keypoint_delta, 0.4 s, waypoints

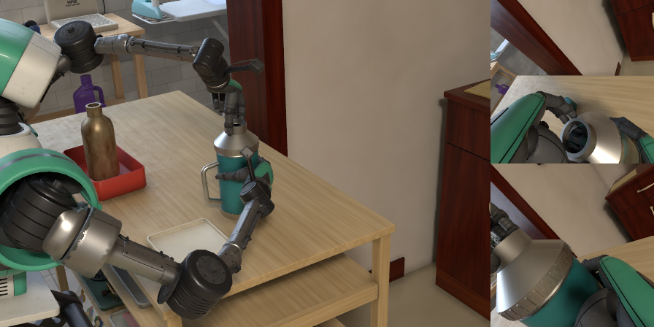R -59 719 1502, -62 21 75, 77 -1 64, 96, tips 16 -10 123, 22 106 124, 5 101 127, -12 101 122, -28 99 105. L -62 599 1502, 1 100 -1, -23 -1 -97, 61, tips 15 -9 124, 24 -85 126, 6 -85 126, -10 -40 66, -22 -39 60. Base. Camera 834, -3 42 90, 100 6 0

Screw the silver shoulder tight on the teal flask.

R501502500509501508491502492t496529502i499474505m500487500r500493501l500501500 L503500498548500514448499489t500495500i500504500m500505500r500500500l501500500 B500500500
